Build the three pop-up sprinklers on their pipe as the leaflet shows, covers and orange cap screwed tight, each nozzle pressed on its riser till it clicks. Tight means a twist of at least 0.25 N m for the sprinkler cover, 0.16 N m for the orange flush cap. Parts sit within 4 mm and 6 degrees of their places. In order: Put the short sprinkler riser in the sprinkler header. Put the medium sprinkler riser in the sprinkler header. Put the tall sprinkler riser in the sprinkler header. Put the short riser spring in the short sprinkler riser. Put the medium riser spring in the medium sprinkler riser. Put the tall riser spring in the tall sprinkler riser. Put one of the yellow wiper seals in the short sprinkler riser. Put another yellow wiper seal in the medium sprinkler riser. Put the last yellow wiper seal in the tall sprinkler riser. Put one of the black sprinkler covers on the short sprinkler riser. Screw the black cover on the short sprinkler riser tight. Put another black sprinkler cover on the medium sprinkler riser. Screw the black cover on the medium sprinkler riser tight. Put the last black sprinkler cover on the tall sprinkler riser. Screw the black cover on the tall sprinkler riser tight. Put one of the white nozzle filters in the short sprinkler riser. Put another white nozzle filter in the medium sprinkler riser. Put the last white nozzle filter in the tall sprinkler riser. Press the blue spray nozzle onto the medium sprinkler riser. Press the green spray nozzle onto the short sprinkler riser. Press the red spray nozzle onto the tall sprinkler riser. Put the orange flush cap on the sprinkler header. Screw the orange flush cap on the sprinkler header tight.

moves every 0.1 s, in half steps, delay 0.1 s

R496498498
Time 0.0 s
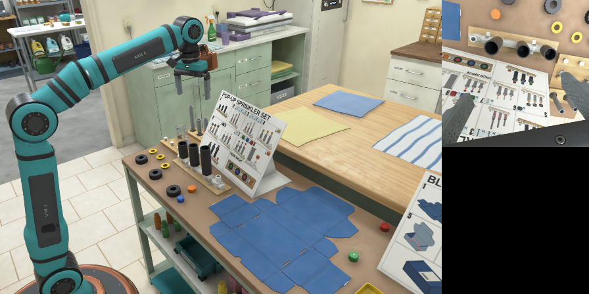C530 R473613548500600500413500550110

B499496500
B497485500
R500496498 B494469500
B491455499
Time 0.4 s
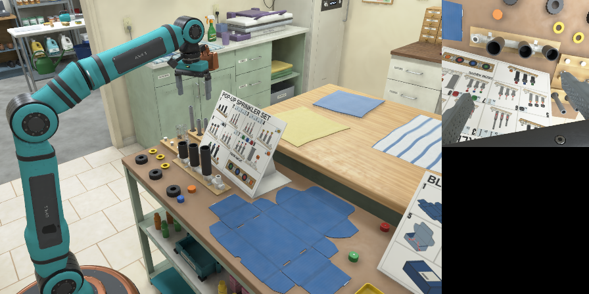C530 R475612546500600500413500550110

R504498496 B488445499
B487440499
B487439500
B488443499
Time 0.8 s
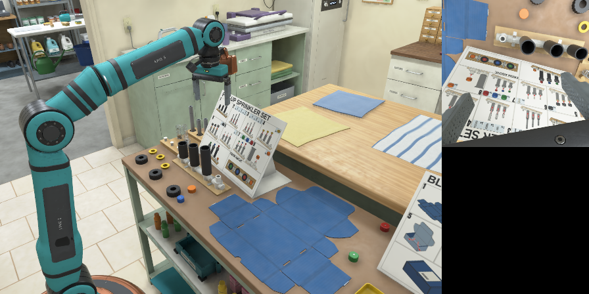C530 R493612530500600500414500550110

B490452499
B493465499
B496480500
hold
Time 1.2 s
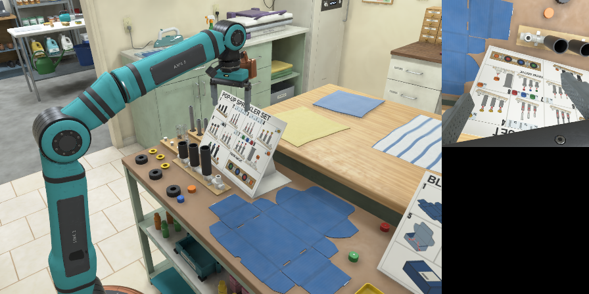C530 R507613517500600500414500551110

hold
hold
hold
hold
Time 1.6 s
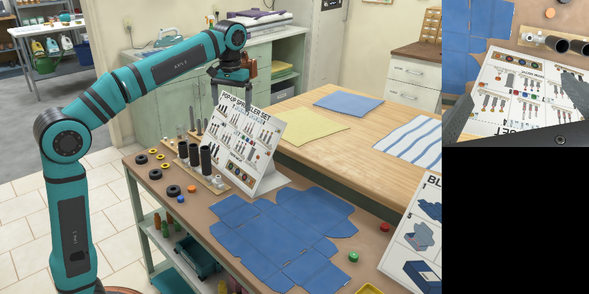C530 R507612518500600500414500550110

hold
hold
R491500517500502500460
R483504538500502500460
R472510571500504500460
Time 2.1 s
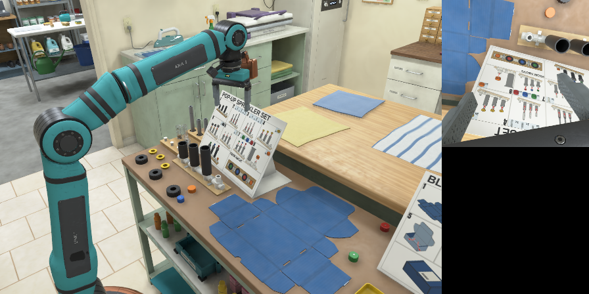C530 R507613519500600500414500551091

R464514591500506498460
R459516608500508500471
R457518614500508500500
R458520616502510500500
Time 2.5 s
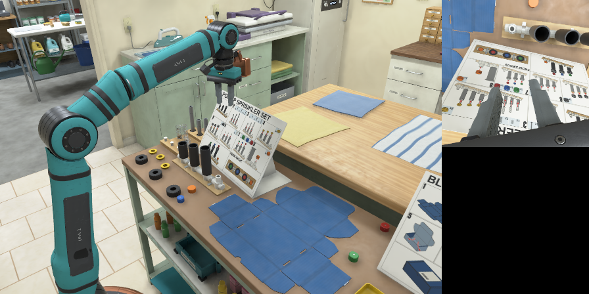C530 R501616535500600499416500554035

R456522618502510500500
R456524618502512500500
R456524618502512500500
R456526616502514500500
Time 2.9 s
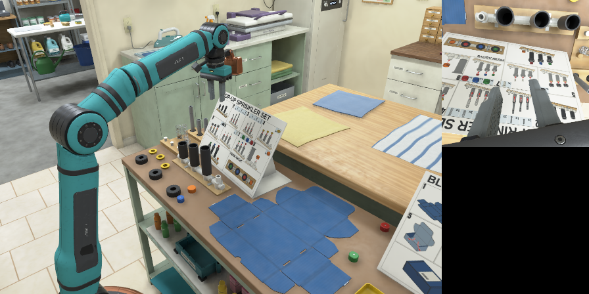C530 R493620556500600500420500560035

R455526614502514500500
R457530614500514500500
R457532614500514500500
R457536614500512502500
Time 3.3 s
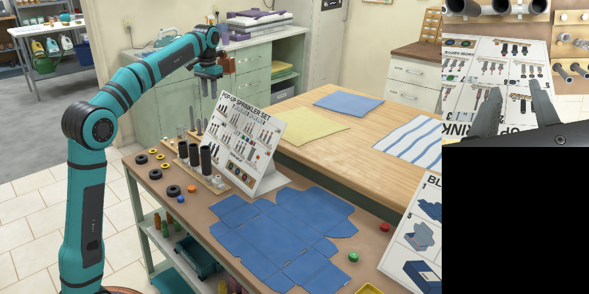C530 R486625577500600499425501566035

R457538612502512502500
R459542610502512500500
R461550608502514500500
R461556606502512500500
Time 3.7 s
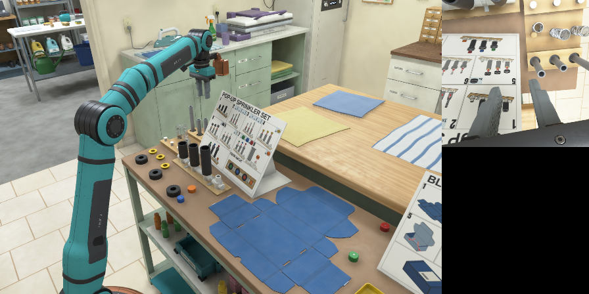C530 R479633597500600500431500572035

R462564602502512500500
R466574593500510500500
R469584583500510500500
R475592564500508502500
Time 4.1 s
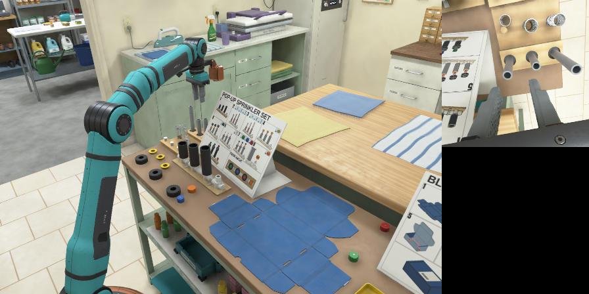C530 R472645615500600500436501577035

R482592546502508500500
R490576525
R495558512502504500500
R498530502
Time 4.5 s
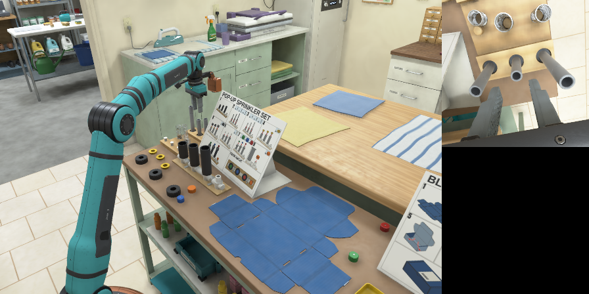C530 R469661623500600500439500579035

R500512498
hold
hold
hold
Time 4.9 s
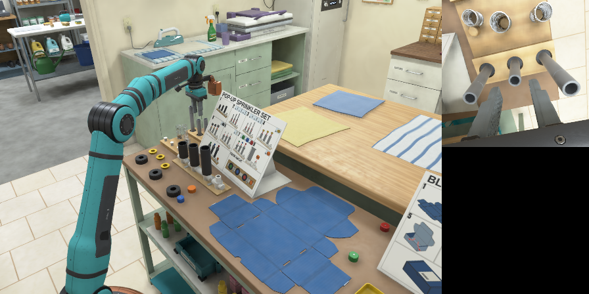C530 R469664624500600500440500580035

hold
hold
R500496498
R500494496
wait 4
R500512498
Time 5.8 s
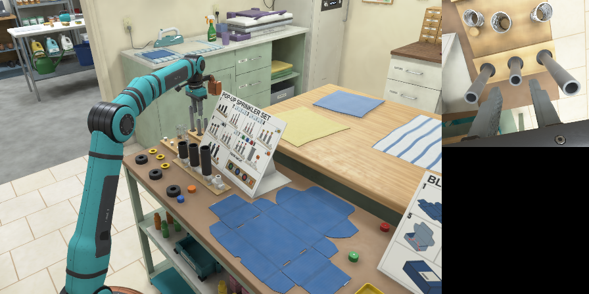C530 R469663623500600500440500580035

R500528498
R500538498
R500536498
R500532498
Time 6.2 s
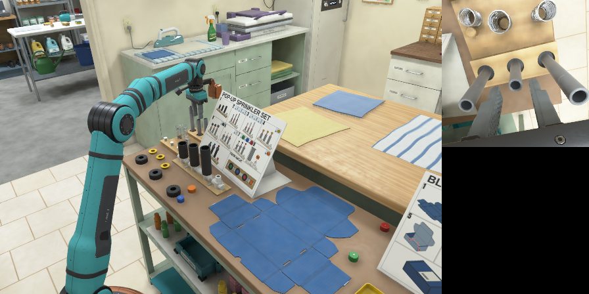C530 R469668623500600500440500580035

R500530498
R500526498500500500500
R500524498
R500514498
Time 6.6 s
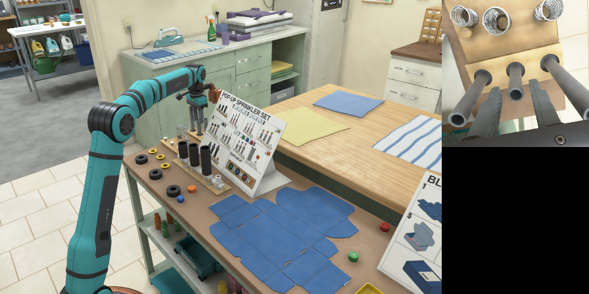C530 R469674623500600500440500580035

hold
hold
hold
R500498498500500500475
hold
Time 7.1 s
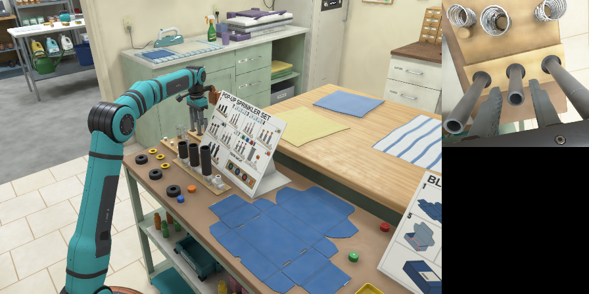C530 R469676623500600500440500580035

hold
hold
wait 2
R500488498
R500470498
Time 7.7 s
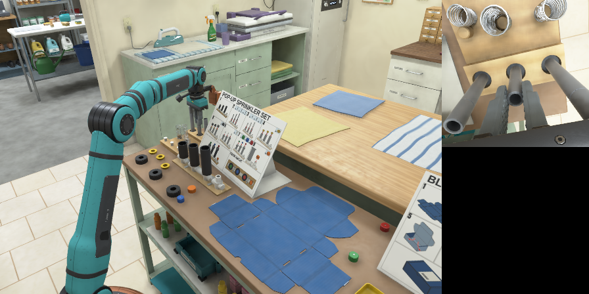C530 R469676623500600500440500580018

R500446498
R498422496
R497404492
R495388486
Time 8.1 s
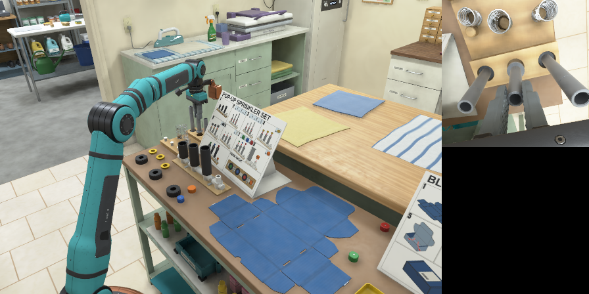C530 R469666623500600500440500580018

R494380472
R488382457
R484392435
R479408417
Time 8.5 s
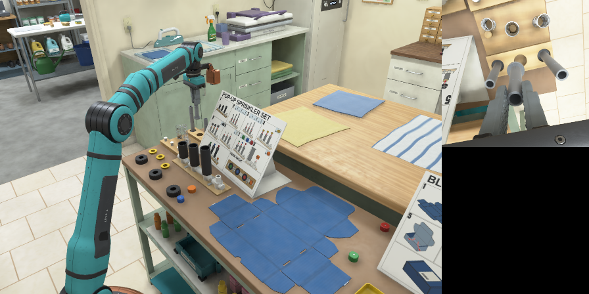C530 R468646618500600500440500580018

R473430400
R470452388
R470474380
R469492376
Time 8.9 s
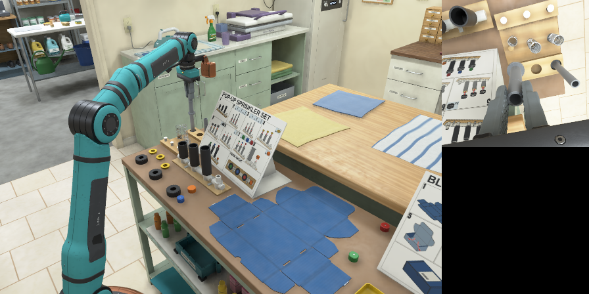C530 R463635601500600500440500580018

R470510378
R468524380
R471540390
R474554402
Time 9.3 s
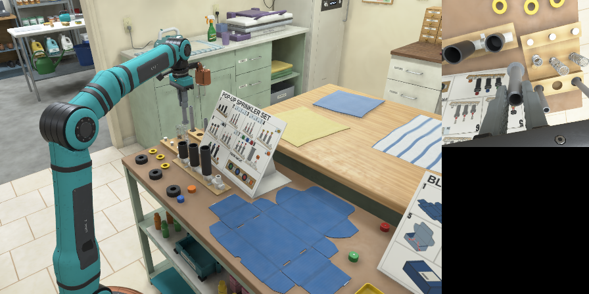C530 R458637580500600500440500580018

R482560429
R488556459
R494538482
R498520494
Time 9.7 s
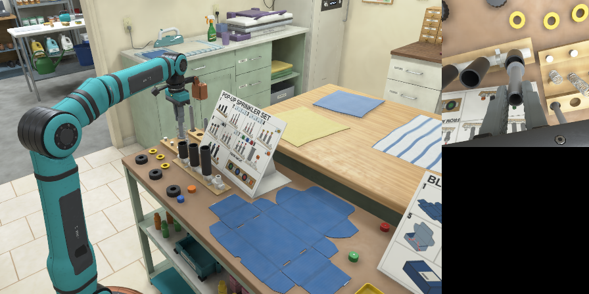C530 R455647568500600500440500580018

hold
hold
hold
R500506498
R500514498
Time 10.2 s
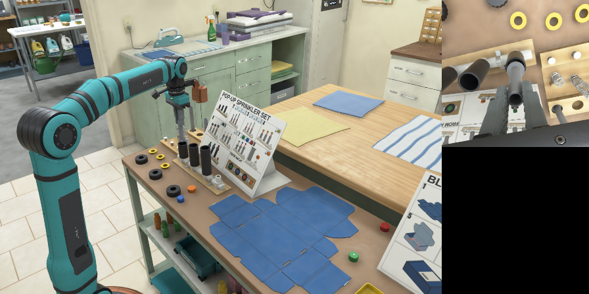C530 R455649568500600500440500580018

R500518498
R498518498
R498520498
R498526498
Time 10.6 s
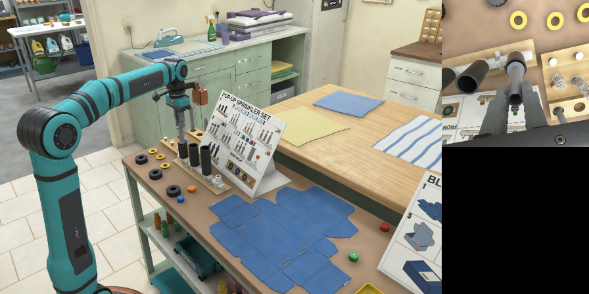C530 R455652568500600500440500580018

R500538498
R500550498
R500554498
R500548498
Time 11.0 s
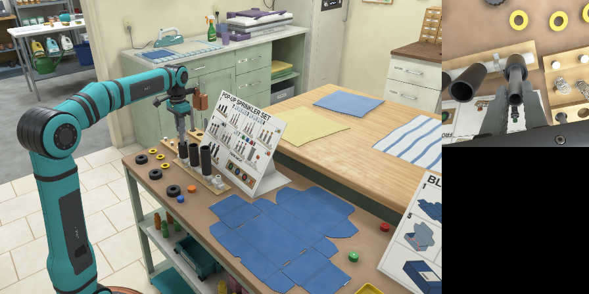C530 R455659568500600500440500580018

R498536498
R498524498
hold
hold
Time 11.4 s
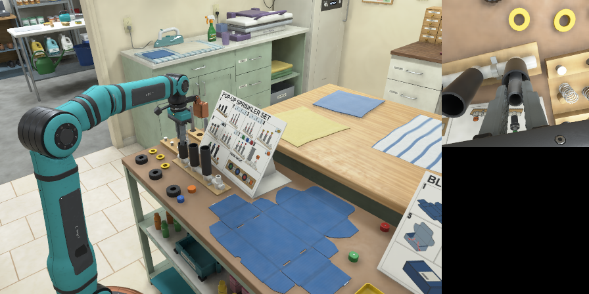C530 R455666568500600500440500580018

hold
R500498498500500500517
hold
hold
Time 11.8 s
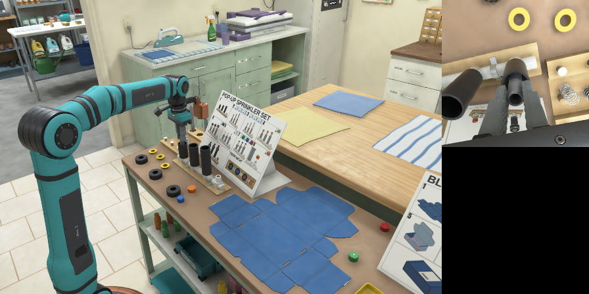C530 R455667568500600500440500580019

hold
R500494498
R500482498
R498466498
R496446500500494500500
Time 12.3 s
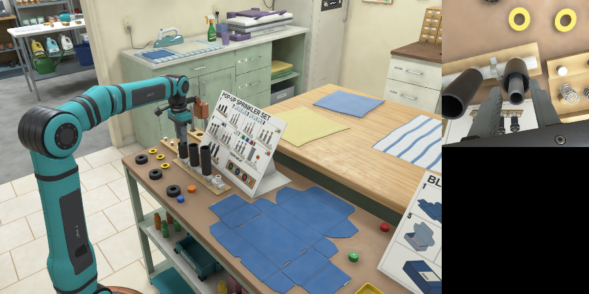C530 R455666568500600500440500580035

R496432504500484500500
R496422526500464500500
R498424552500448500500
R515446583500430500500
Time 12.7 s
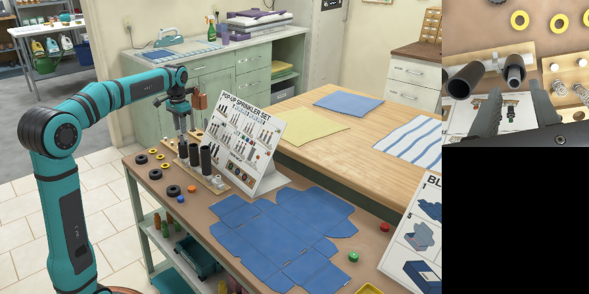C530 R455656569500600500433500574035

R535474601500418500500
R553496608500410500500
R563506607500408500500
R569512603500410500500
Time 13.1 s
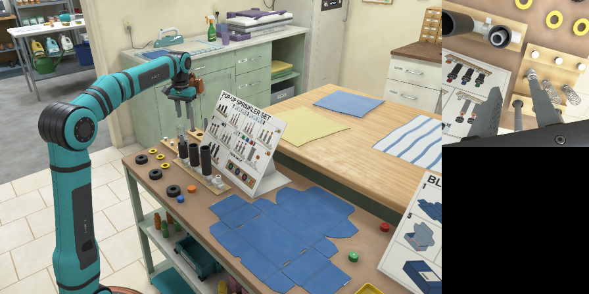C530 R459649585500600500406500535035

R573518598502414500500
R570524588502426500500
R563528575500440500500
R547528554500460500500
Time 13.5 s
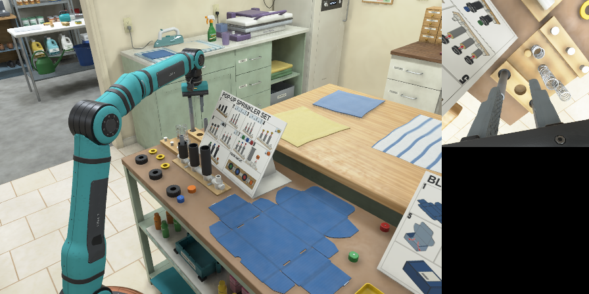C530 R472652603500600500402500483035

R529526536500474500500
R513516515
R504506504
hold
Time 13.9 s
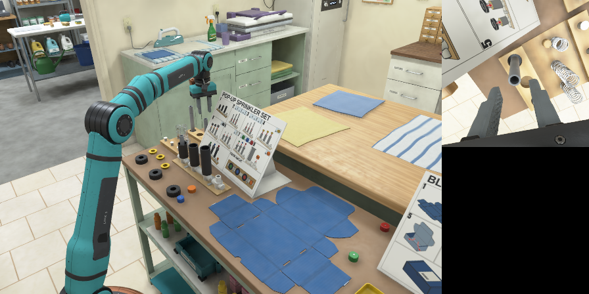C530 R478657611500600500407500463035

hold
hold
R498514498
R498528498
R498538498
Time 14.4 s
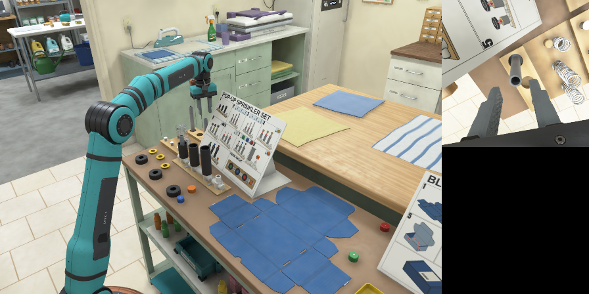C530 R478659611500600500407500463035

R500534500
R500530498
R500528498
R500526498
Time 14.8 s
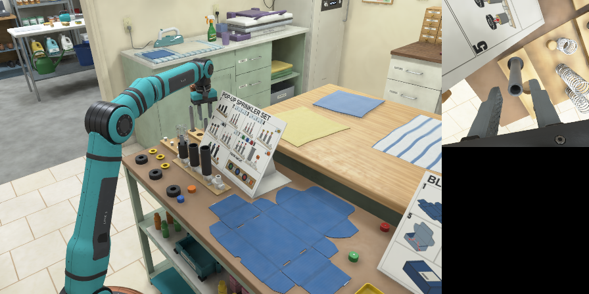C530 R478665612500600500407500463035

R498522498
R498514498
hold
R500498498
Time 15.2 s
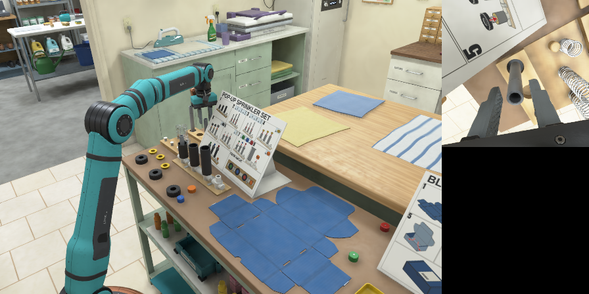C530 R478669612500600500407500463035

hold
hold
R500498498500500500475
hold
hold
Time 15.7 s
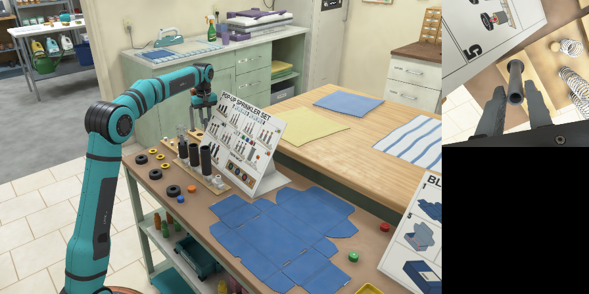C530 R478669612500600500407500463018

hold
R498488498
R498472498
R498448498500502500500
R498424496500508500500
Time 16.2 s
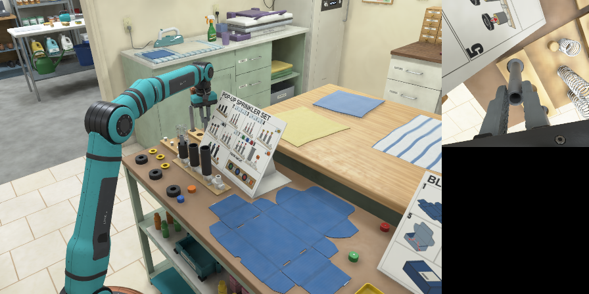C530 R478667612500600500407500463018

R493408485500518500500
R483396469500530500500
R474394448502542500500
R466400431502552500500
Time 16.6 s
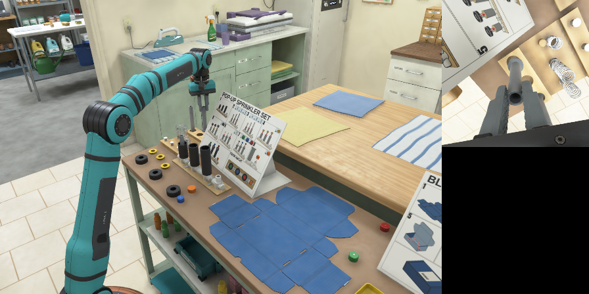C530 R477651609500600500403500475018

R461414415500558500500
R458426405500562500500
R459438397498566500500
R461446389500568500500
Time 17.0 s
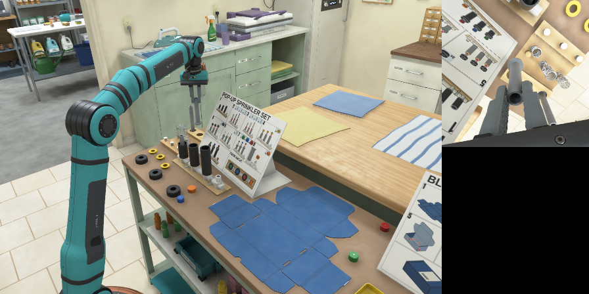C530 R470636594500600500401500511018

R466456384500568500500
R472464380500566500500
R482472377500562500500
R494482376498560500500
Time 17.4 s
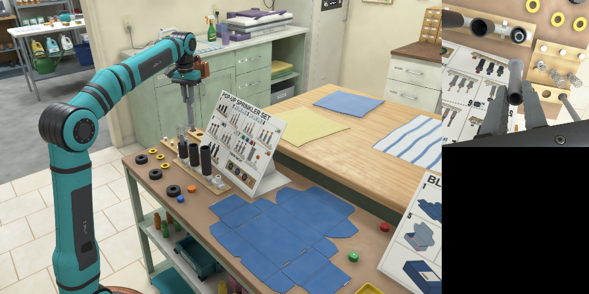C530 R464629573500600501414500551018

R506502383498552500500
R522526402498544500500
R526544430500532500500
R519546462500522500500
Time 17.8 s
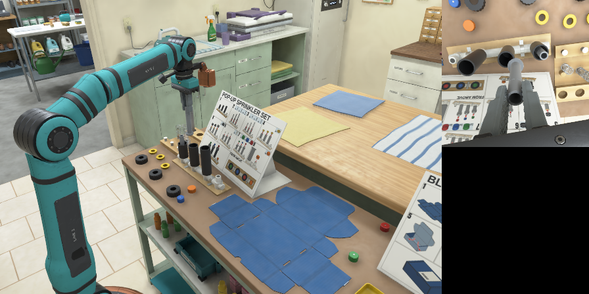C530 R466630554500600500434500575018

R509534483
R500518496
hold
hold
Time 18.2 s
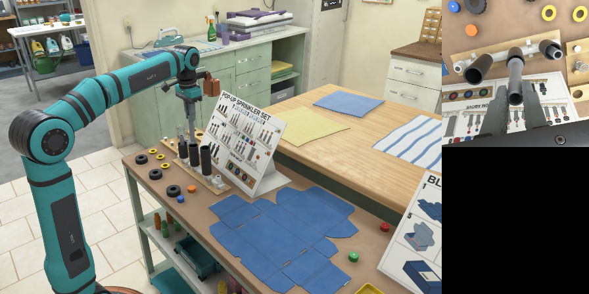C530 R468637551500600500440500580018

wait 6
R498506498
R498516498
R498522498
R498522498
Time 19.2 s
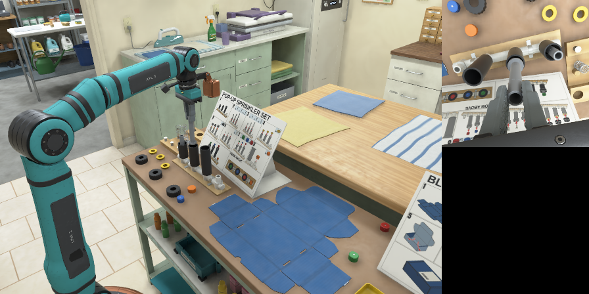C530 R468638551500600500439500580018

R498530498
R498544498
R500560498
R500570500
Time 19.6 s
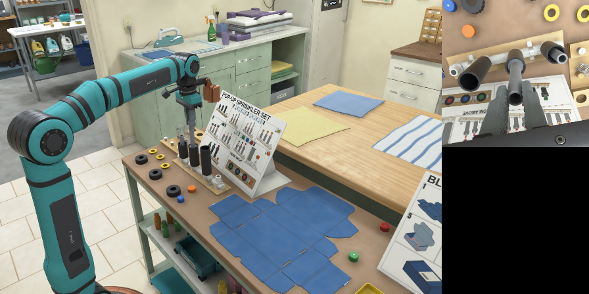C530 R468644551500600500439500580018

R500570498
R498564498
R498548498
R498532498
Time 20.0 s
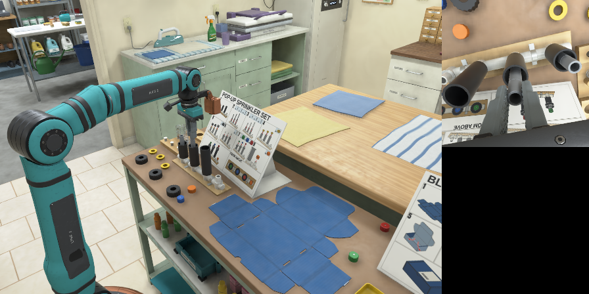C530 R468656551500600500439500580018

hold
hold
hold
R500498500500500500517
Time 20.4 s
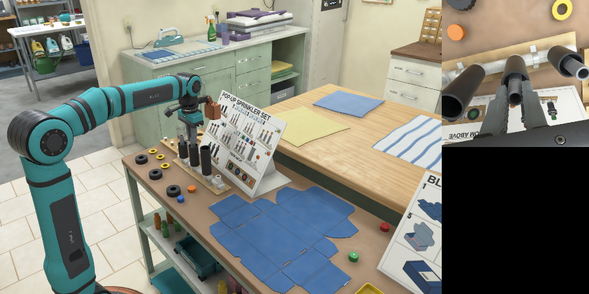C530 R468661551500600500439500580018

hold
hold
R498498498
R498496498
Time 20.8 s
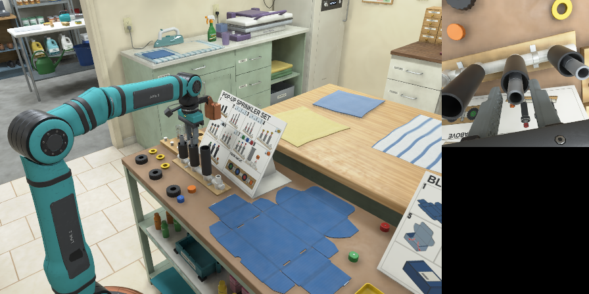C530 R468661551500600500439500580035

R498482498
R498462500
R491438507
R482424520
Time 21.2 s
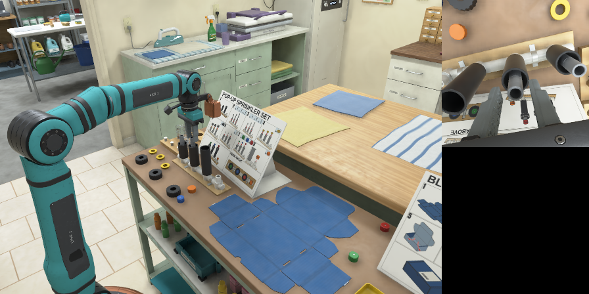C530 R468657551500600500439500580035

R466428549
R453438580
R449458609
R452472622
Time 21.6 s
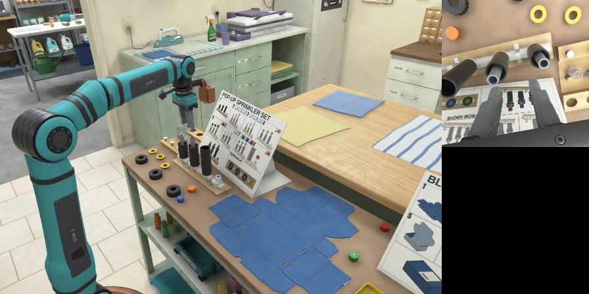C530 R462645561500600500439500580035

R463486630
R473492631
R481498632
R489502633
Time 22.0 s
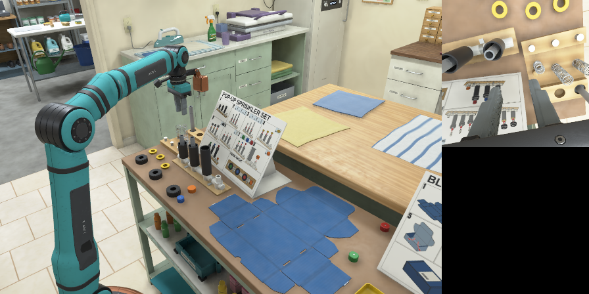C530 R456643584500600500439500579035

R497506635
R503510634
R511512632
R515516631
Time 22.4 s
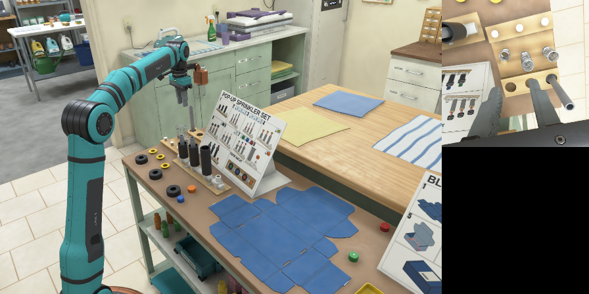C530 R455644608500600500439500580035

R521520625
R524526614
R521528587
R517526555
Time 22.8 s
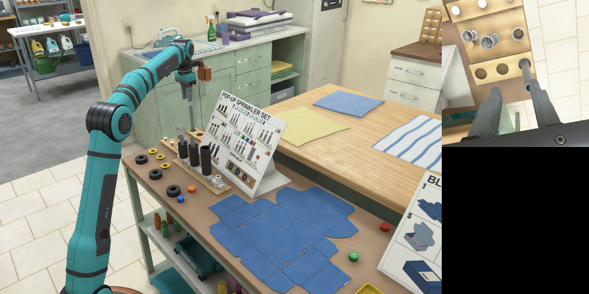C530 R459648630500600500439500580035

R508516525
hold
hold
hold
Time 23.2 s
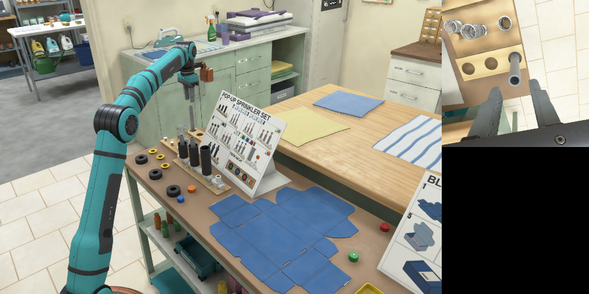C530 R460651636500600500439500580035

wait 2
R502498496
R504498496
hold
R502496498
hold
